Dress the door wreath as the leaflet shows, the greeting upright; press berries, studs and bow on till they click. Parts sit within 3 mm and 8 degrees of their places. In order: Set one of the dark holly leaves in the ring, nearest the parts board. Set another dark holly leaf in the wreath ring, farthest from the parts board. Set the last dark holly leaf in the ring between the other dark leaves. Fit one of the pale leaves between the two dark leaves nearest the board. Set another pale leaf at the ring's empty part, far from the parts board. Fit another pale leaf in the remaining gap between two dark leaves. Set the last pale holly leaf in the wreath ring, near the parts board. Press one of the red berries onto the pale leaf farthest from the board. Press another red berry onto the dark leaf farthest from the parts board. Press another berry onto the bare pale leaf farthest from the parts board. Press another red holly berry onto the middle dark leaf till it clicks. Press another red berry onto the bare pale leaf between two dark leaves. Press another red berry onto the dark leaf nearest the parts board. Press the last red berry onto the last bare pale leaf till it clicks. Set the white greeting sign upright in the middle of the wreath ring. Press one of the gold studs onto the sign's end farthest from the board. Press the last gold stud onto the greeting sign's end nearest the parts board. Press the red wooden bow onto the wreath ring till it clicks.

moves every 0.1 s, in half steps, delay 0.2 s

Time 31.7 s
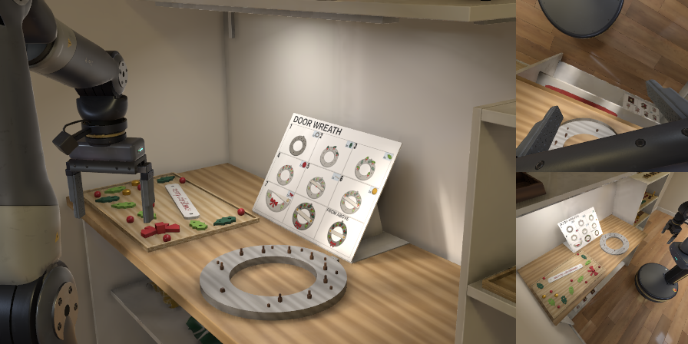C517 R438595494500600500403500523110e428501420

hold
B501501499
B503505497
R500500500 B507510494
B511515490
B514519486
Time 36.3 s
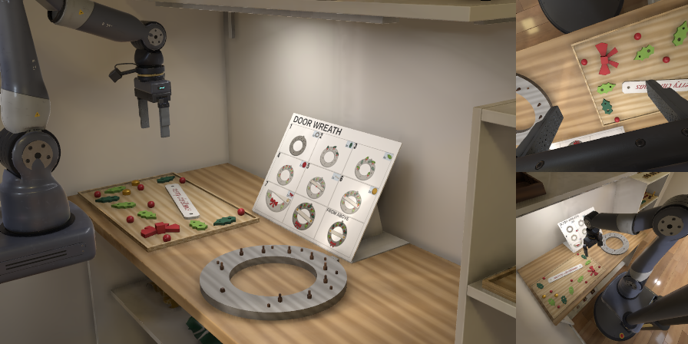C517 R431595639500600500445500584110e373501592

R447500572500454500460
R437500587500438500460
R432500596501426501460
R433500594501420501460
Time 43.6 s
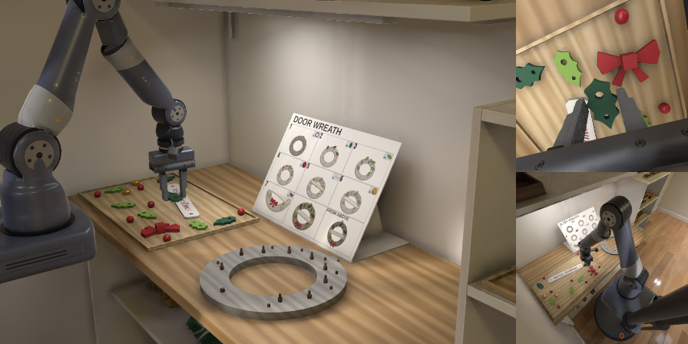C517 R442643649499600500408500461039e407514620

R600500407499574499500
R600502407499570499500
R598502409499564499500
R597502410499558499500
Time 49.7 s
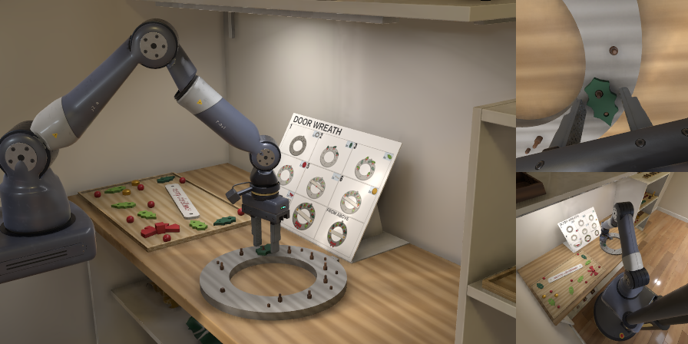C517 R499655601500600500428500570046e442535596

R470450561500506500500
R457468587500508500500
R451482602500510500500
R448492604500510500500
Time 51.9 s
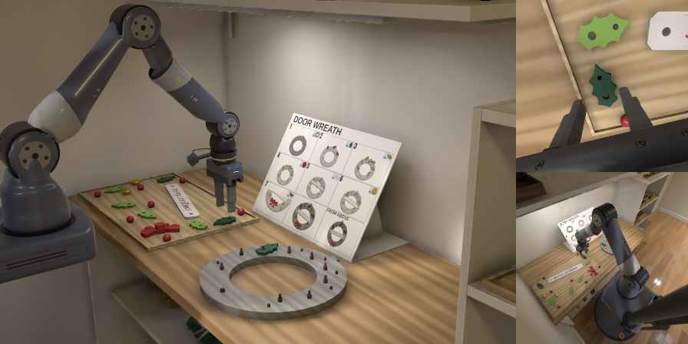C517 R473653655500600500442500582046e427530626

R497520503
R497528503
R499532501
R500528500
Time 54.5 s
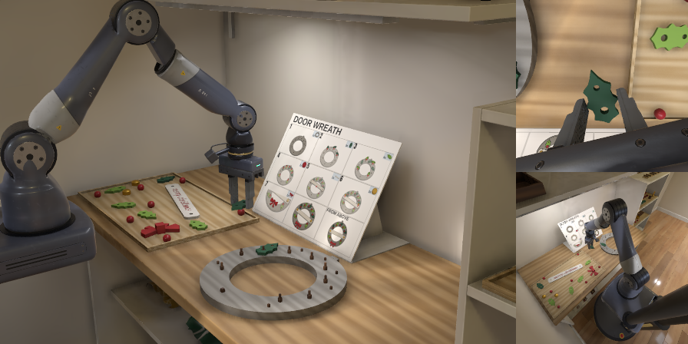C517 R488644630500600500418500557039e431527610

R567500380500454500500
R569500382499452499500
R566500384499452499500
R564500383499454499500
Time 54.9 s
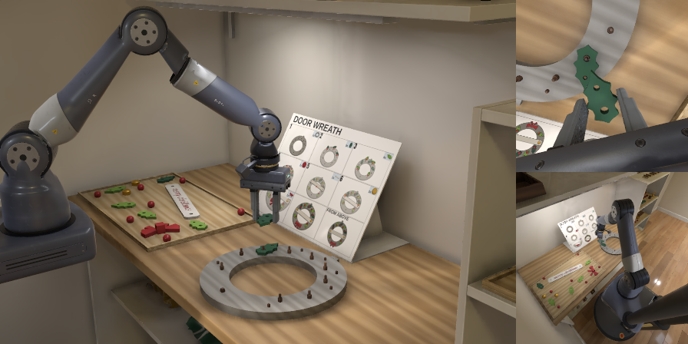C517 R503644604500600500403500525039e439532597

R566500382499456499500
R567500383500460500500
R561504394500466500500
R553508406499472499500
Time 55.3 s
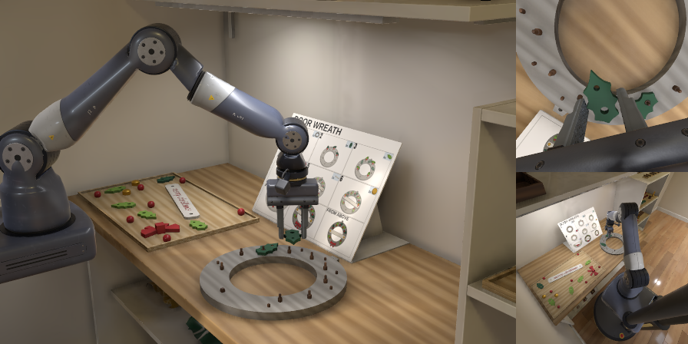C517 R518644579499600500400499493039e447542584

R543514421499478499500
R534518438499484499490
R526522455499490499500
R516522470
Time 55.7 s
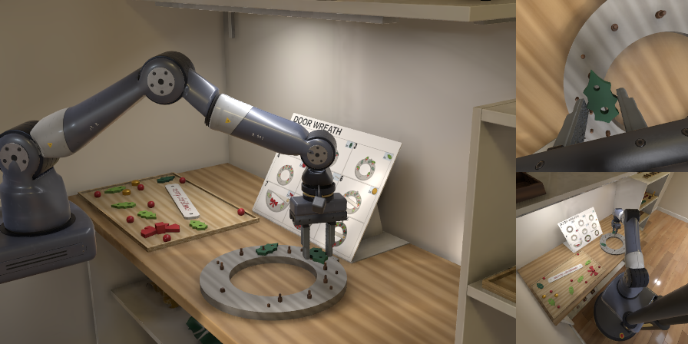C517 R528647561500600500403500475039e453555575

R507520484
R501516493
R500510497
R497506500
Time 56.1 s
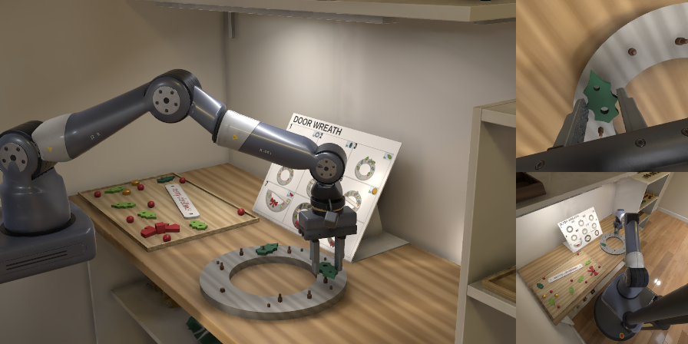C517 R531651556500600499403500474039e455561573

R499502501
hold
hold
R497498500
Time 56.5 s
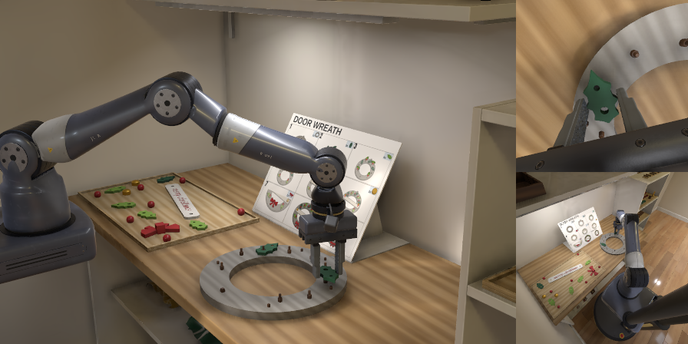C517 R531653556500600499403500474039e455562572

R497498500500498500500
R497502503
R497506503
R497510503
R499510501
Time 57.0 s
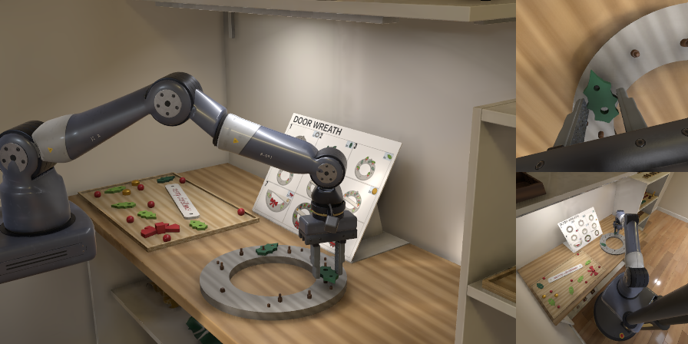C517 R531653557500600499404500473039e455562573

R499508501
R497508500
R497510500
R497510500
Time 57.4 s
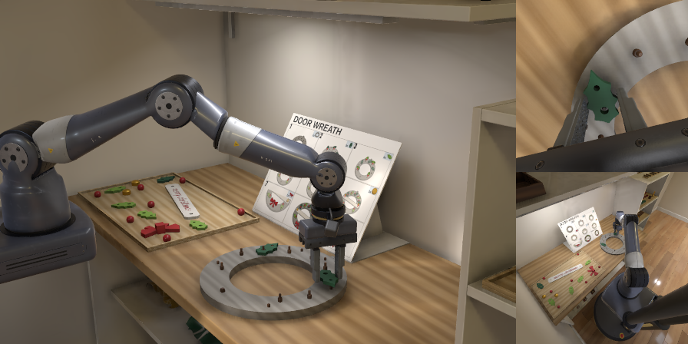C517 R531655557500600499404500473039e455563573

R499508499
R497508500
hold
hold
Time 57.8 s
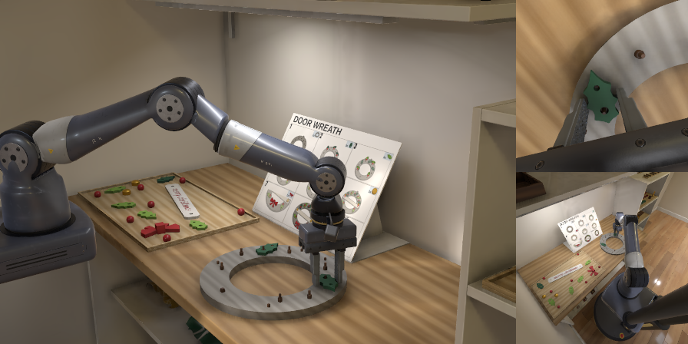C517 R531658557500600499404500473039e456565572

hold
R497498500500500500510
R497498500500500500507
hold
hold
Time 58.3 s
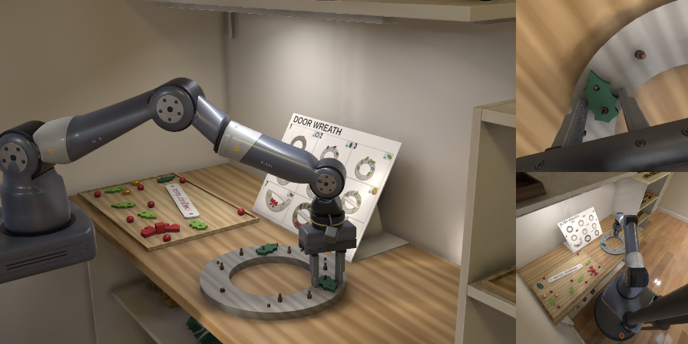C517 R531658557500600499404500473046e456565573

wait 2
R500478500
R497456503
R487440521501502499500
R473438544500506500500
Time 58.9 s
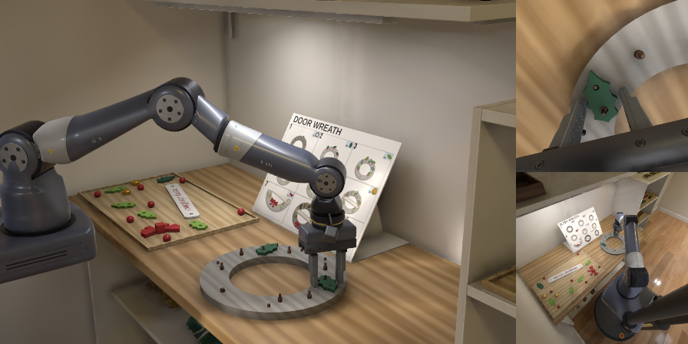C517 R531655557500600499404500473046e455562573

R454450576500510500500
R437470604500512500507
R431486616500514500500
R430494617500516500500
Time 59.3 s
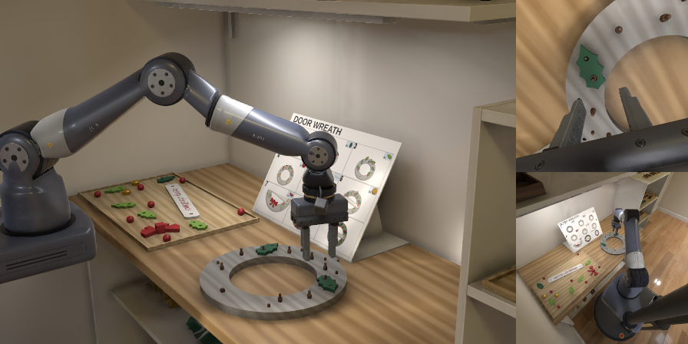C517 R523645569500600500402500478046e448545581

R430498617501516501500
R430498617501516501500
R430498617501518501500
R430498614500520500500
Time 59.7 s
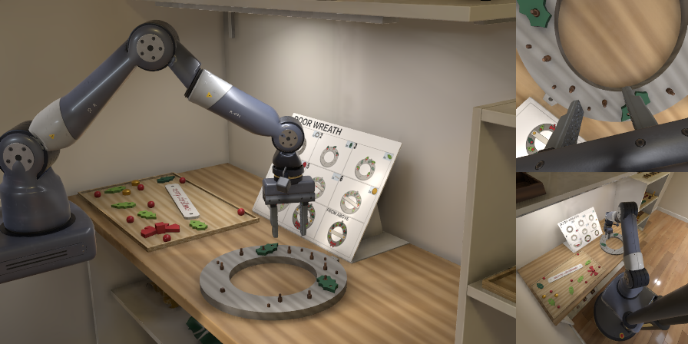C517 R510644592500600499401500488053e443536591

R430498614500522500500
R430498617501522501500
R431498616501522501500
R430498617500522500500
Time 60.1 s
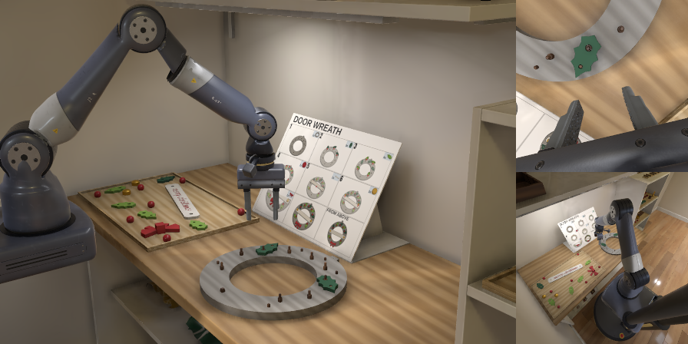C517 R495644617500600499400501504053e435529604

R430500614501522499500
R430500614503522500500
R431498616501524501500
R431498616501524501500
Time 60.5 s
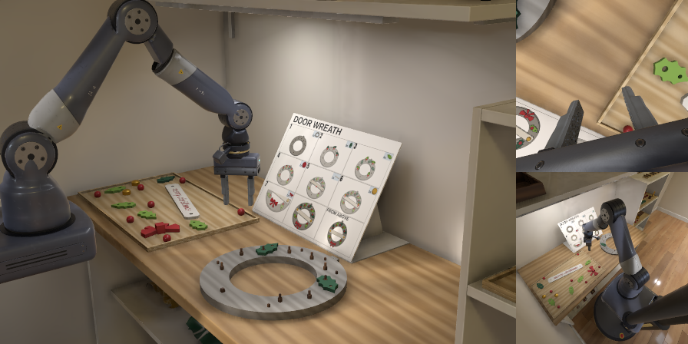C517 R480644643501600499402501520053e427526618

R431498616501522501500
R430498617500522500500
R429500616500522500500
R431500616503522500500
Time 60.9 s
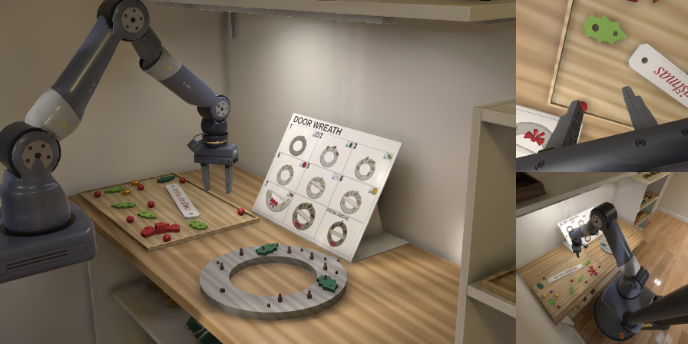C517 R463644671500600499408500539053e417527634

R433500614503522500500
R430500614503520500500
R429498616501518501500
R430498614500518500500
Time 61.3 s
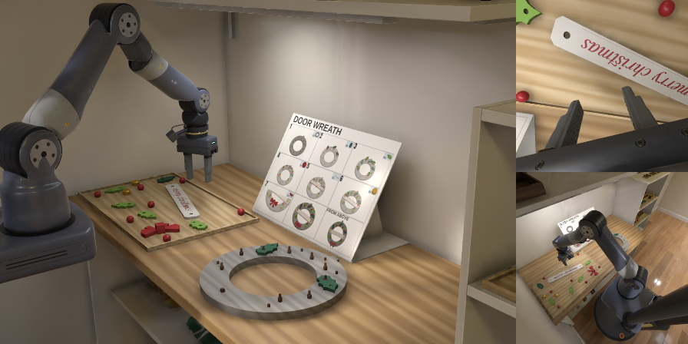C517 R448644697500600500415501553053e410532647

R431500613500516500500
R431502613503514500500
R437504604503514500500
R444506592501512501500
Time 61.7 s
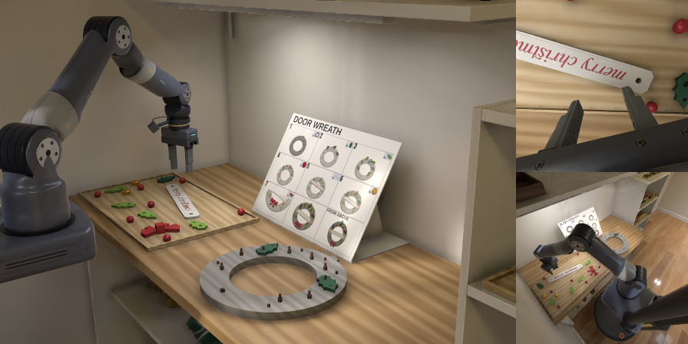C517 R433644723500600499423501563053e402543660

R454512576501508501500
R461518563
R473522544501502499500
R481522527
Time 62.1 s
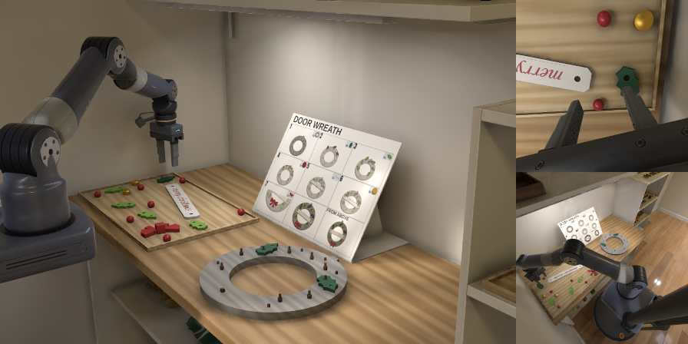C517 R423646740500600499428500569053e398553668

R489518514
R496516504
R500510500
R500506497
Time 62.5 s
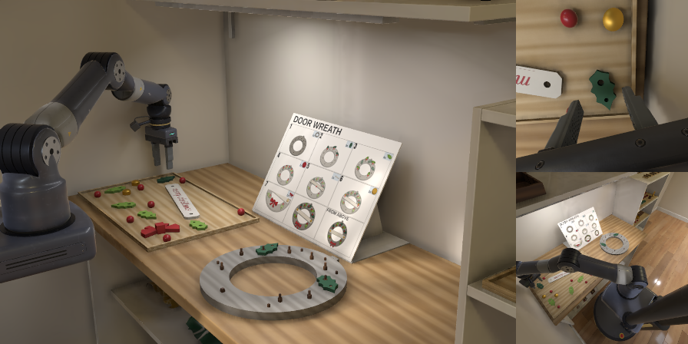C517 R418651748500600500428501570053e395563673

R500502497
hold
hold
hold
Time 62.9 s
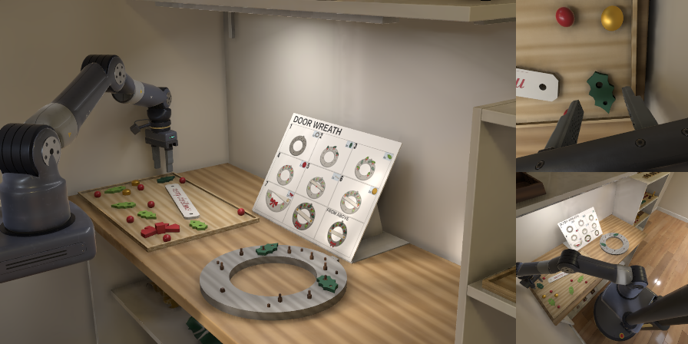C517 R418653748500600500428500570053e395564673

hold
hold
R501496496
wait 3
R500516497
R499532496
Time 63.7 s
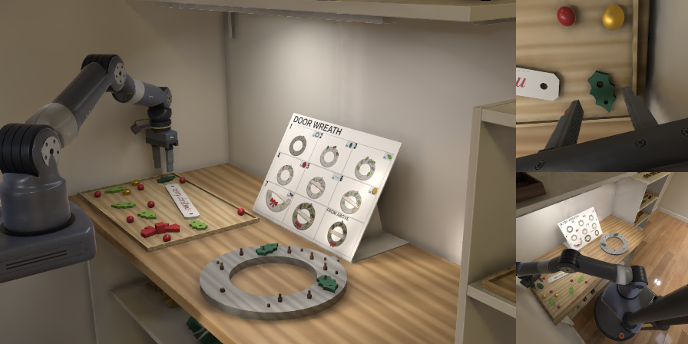C517 R418652748500600500428500570053e395563673

R499536496
R500532497
R500524497
R500512497
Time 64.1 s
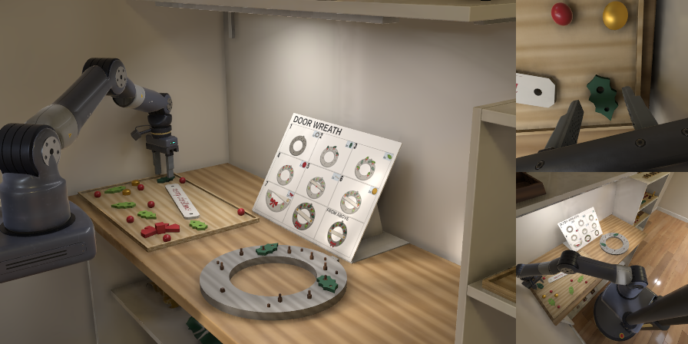C517 R418658748500600500428500570053e396566674

R500502497
R500500497
R500498497500500500483
hold
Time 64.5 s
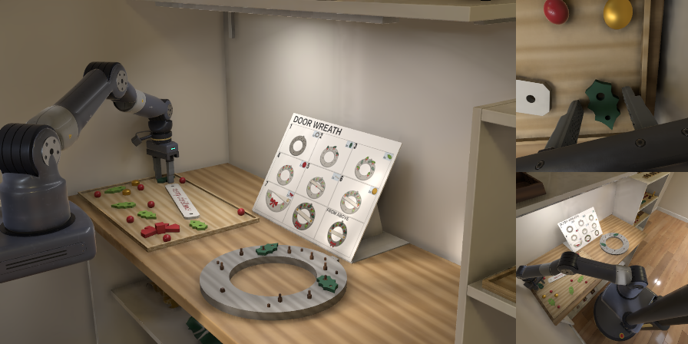C517 R418662748500600500428500570053e396569674

hold
hold
R499498499
R499498499501500501495
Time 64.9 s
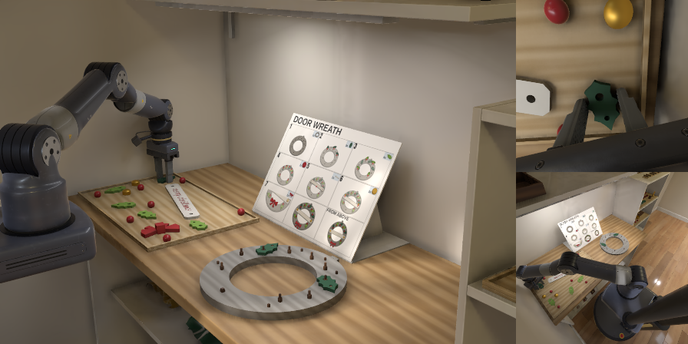C517 R419662748500600500428500570039e396569674

hold
hold
R500480497
R501458496
R509436486500504500500
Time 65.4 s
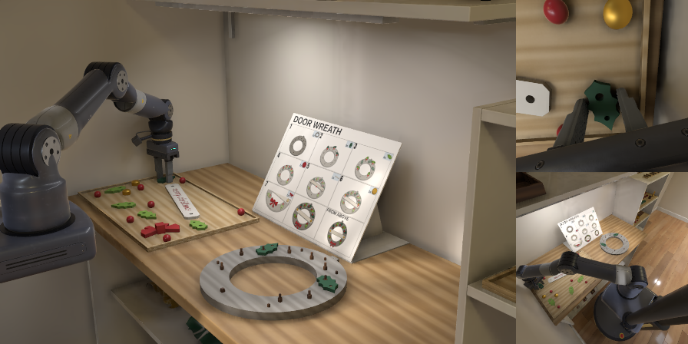C517 R418661748500600500428500570039e396568674

R520428469500508500500
R541432439500510500500
R559450411500512500500
R567472397500516500500
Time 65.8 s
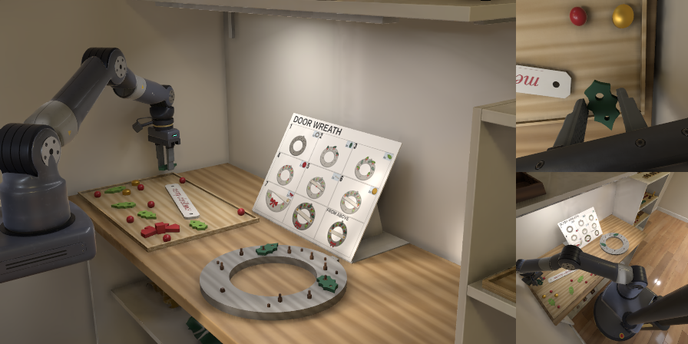C517 R422649743500600500431500572039e397559671

R570488394499518499500
R571496393497518500500
R573498392499520501500
R573498392500522500500
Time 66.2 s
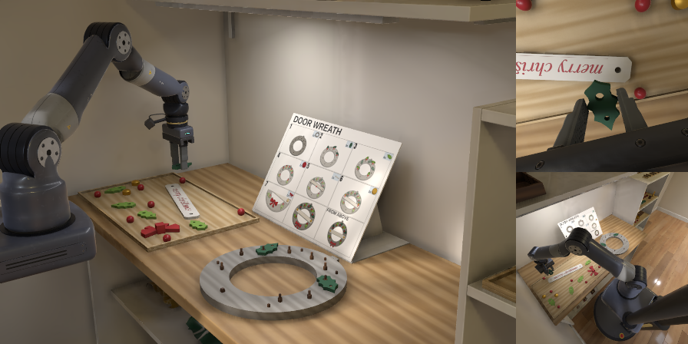C517 R437644721500600500440500580039e403542659

R571498393499522499500
R571498393499522499500
R573498392500524500500
R571496390500524500500
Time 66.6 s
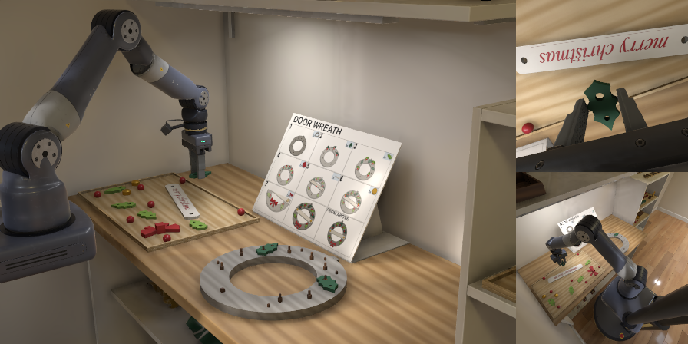C517 R454644695500600500456500590039e414533644

R571496393499524499500
R570498394499524499500
R571498393500524500500
R571498393500524500500
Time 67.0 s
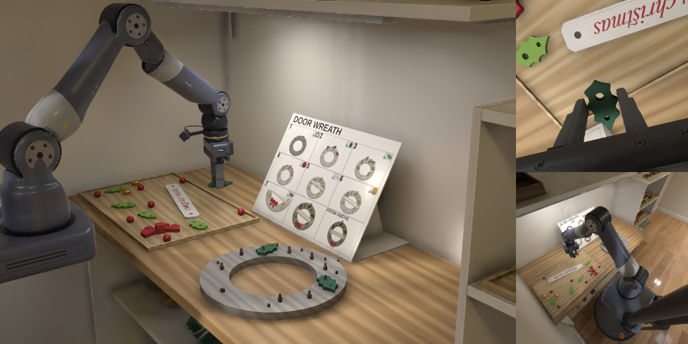C517 R468644675500600500471500596039e420530635

R571500393499524499500
R571500393499524499500
R571498393500522500500
R570498394500522500500
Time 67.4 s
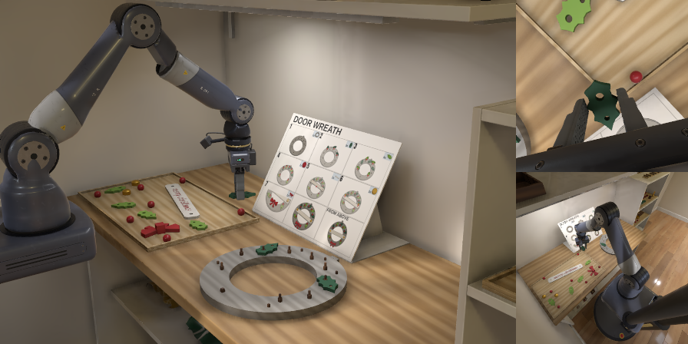C517 R484644651500600500489500599039e428529623

R570500392499522499500
R570500392499520499500
R571498393500520500500
R571500393500518500500
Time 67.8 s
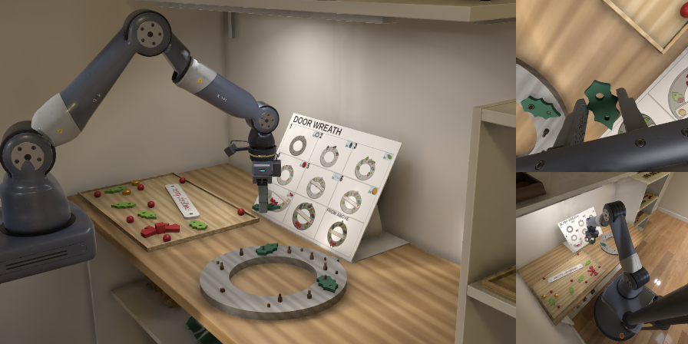C517 R502644625500600500508500600039e438534608

R569502396499516499500
R563504404499514499500
R557508413499512499500
R547514428499508499500
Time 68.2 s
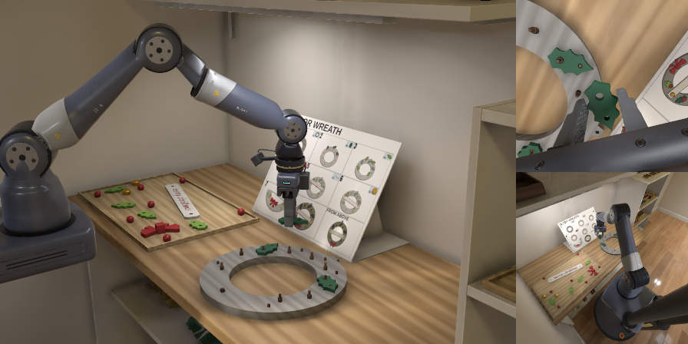C517 R517644603499600500520500598039e446542597

R536518442500506500490
R526520458
R517522472
R509520486
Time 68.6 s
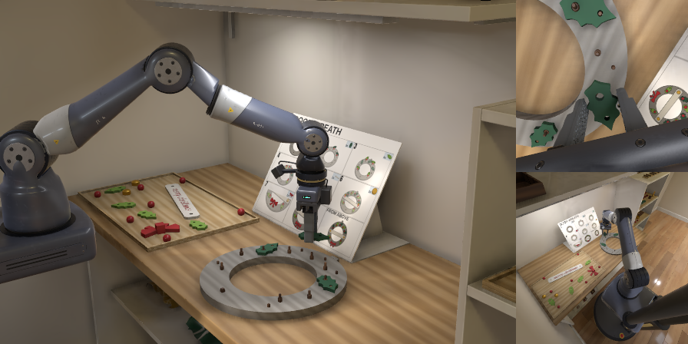C517 R526648589499600500525500597039e452551590

R503516494500500497500
R499510499
R497506500
hold
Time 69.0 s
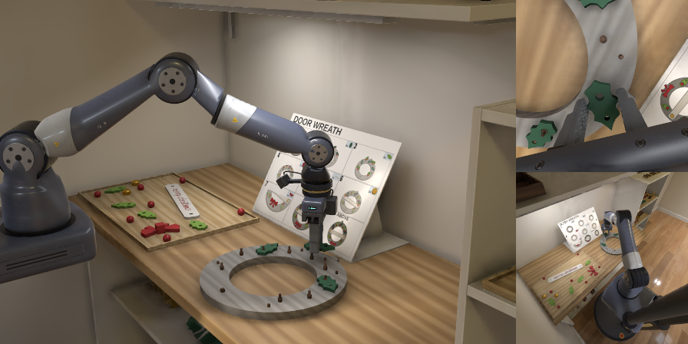C517 R528652588500600500525500597039e453554589

hold
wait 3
R496498501
hold
R499498501
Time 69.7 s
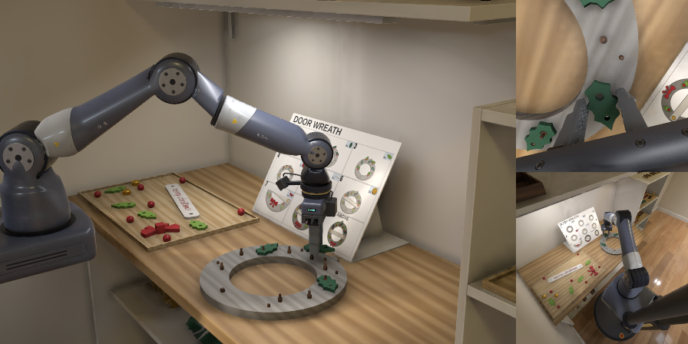C517 R527653588500600500525500597039e454554589

hold
hold
hold
R499502499
R497508497
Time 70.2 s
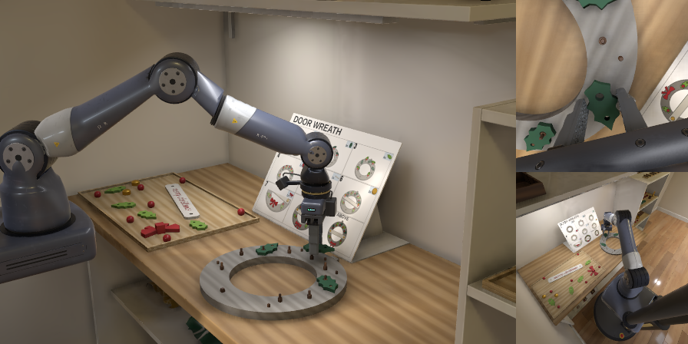C517 R527653588500600500525500597039e454554589

R496510499
R497508500
R499508501
R499508499
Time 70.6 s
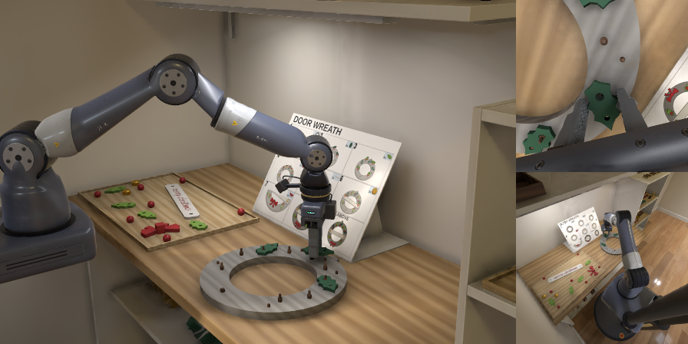C517 R527654588500600500525500597039e454555589

R499508499
R497508500
R497510500
R497508500
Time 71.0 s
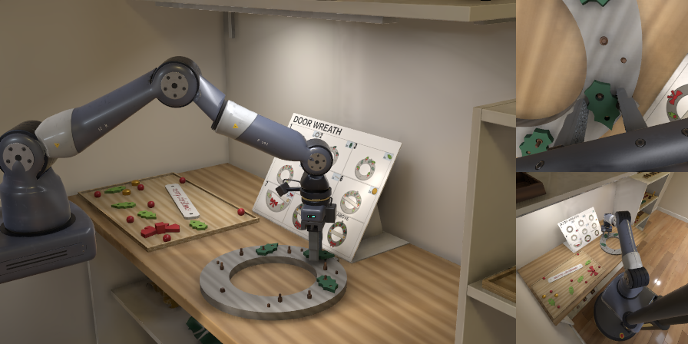C517 R527657588500600500525500597039e455556589

hold
hold
hold
R499498499500500500510
R499498499500500500507
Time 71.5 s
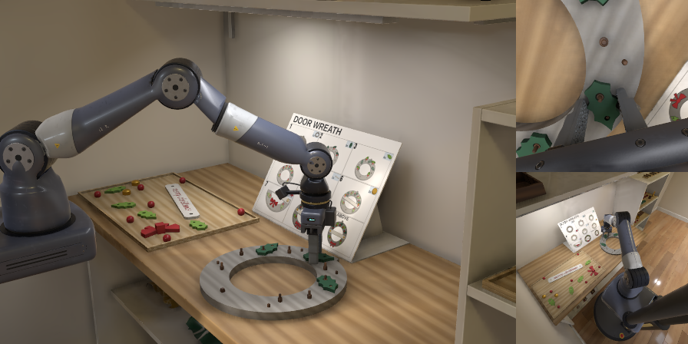C517 R527658588500600500525500597039e455557589

hold
hold
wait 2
R499480501
R494460503500502500500
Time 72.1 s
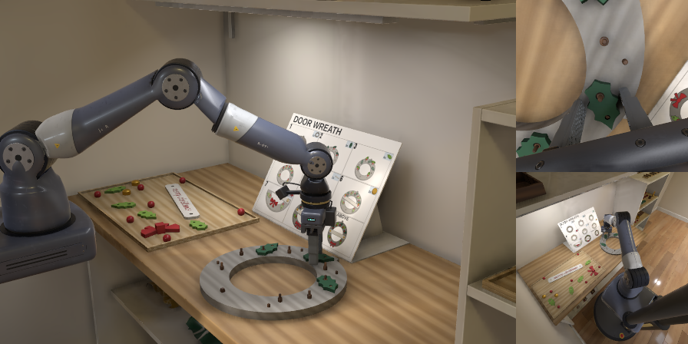C517 R527658588500600500525500597046e455557589

R482442513
R463440525500504500500
R435450548500506500500
R409468567500508500507
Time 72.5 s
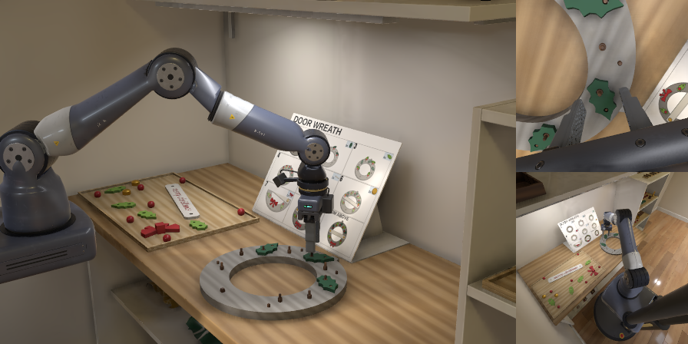C517 R525649590500600500526500597046e452552589

R399484577500510500500
R396494577500512500500
R396498577501512501500
R396498574501512501500
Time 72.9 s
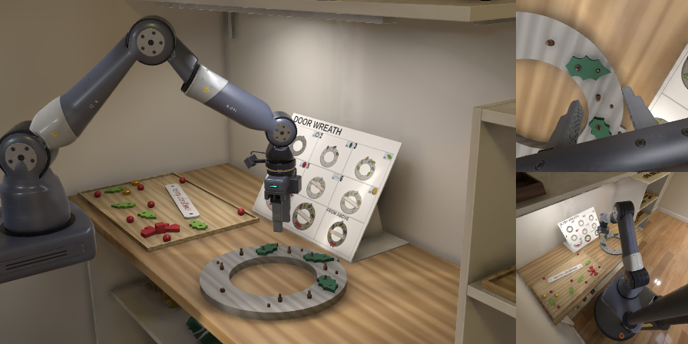C517 R503644606501600500534500594053e439532599

R396498574500514500500
R398498576500514500500
R398498576501514501500
R398498576501514501500
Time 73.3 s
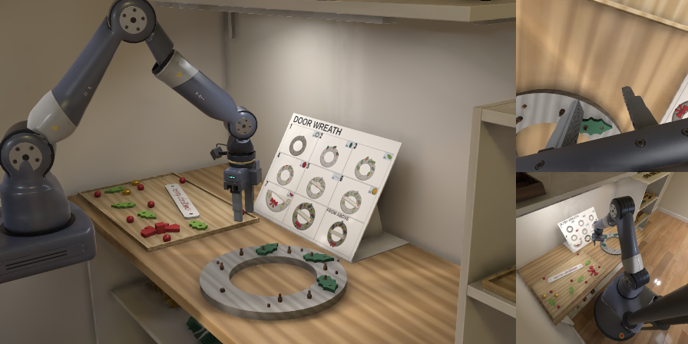C517 R483644621501600500542500591053e430524605

R398498576501516501500
R396498577501514501500
R398498576500514500500
R398500576500514500500
